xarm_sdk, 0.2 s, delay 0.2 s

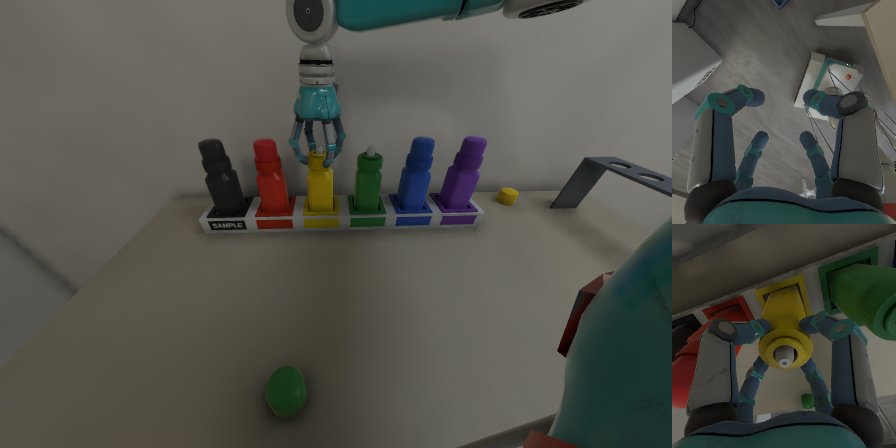R 518 -301 162, 2 0 -100, -99 17 -2, 44, tips 0 -27 122, 29 0 122, 0 31 122, -29 0 122. L 279 439 249, -3 0 -100, 86 -51 -2, 54, tips 0 34 123, 34 0 123, 0 -33 123, -34 0 123. Base. Head -38 38. Camera 144 -53 336, 62 -49 -62, -62 -79 0
right.set_servo_cartesian([518.0, -301.3, 161.6, -178.9, 0.5, -99.5])
right.set_gripper_position(300)
right.move_thumb(0.0, -26.7, 122.4)
right.move_index(28.8, 0.0, 122.2)
right.move_middle(0.0, 31.2, 122.3)
right.move_ring(-28.9, 0.0, 122.0)
left.set_servo_cartesian([279.0, 439.0, 248.8, -178.7, 0.8, 59.6])
left.set_gripper_position(362)
left.move_thumb(0.0, 33.7, 122.8)
left.move_index(33.6, 0.0, 122.8)
left.move_middle(0.0, -33.4, 123.1)
left.move_ring(-33.9, 0.0, 123.2)
base.move(0.0, 0.0, 0.0)
head.move(-38.0, 38.0)

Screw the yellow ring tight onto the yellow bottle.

right.set_servo_cartesian([517.7, -301.0, 161.0, -180.0, 1.2, -148.9])
right.set_gripper_position(200)
right.move_thumb(0.0, 3.0, 104.6)
right.move_index(-15.1, 5.0, 91.3)
right.move_middle(0.0, -15.0, 89.2)
right.move_ring(14.0, 5.0, 91.1)
left.set_servo_cartesian([279.0, 439.1, 248.8, -178.7, 0.8, 59.6])
left.move_thumb(0.0, 34.6, 122.6)
left.move_index(33.5, 0.0, 122.9)
left.move_middle(0.0, -33.3, 123.2)
left.move_ring(-33.8, 0.0, 123.2)
head.move(-37.9, 38.0)
